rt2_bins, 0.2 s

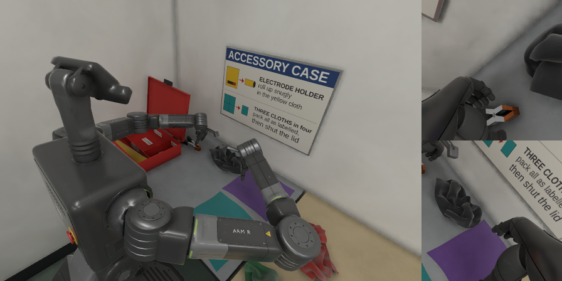R 536 -168 970, 9 3 -100, 93 34 9, 96, tips 15 -12 123, 21 104 125, 4 107 125, -12 107 122, -27 101 104. L 648 232 871, -15 31 -94, -95 -31 5, 54, tips 15 -12 124, 21 -81 125, 4 -81 125, -13 -82 122, -28 -84 110. Base. Camera -92 -482 1559, 64 54 -55, 67 -74 5

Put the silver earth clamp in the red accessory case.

0 128 128 128 128 128 128 0 128 128 128 128 128 128 128 128 128 128 128 128 128 128 128 129 131 125 128 128 128 109 128 128 128 128 128 128 128 128 128 128 128 128 128 128 128 128 128 128
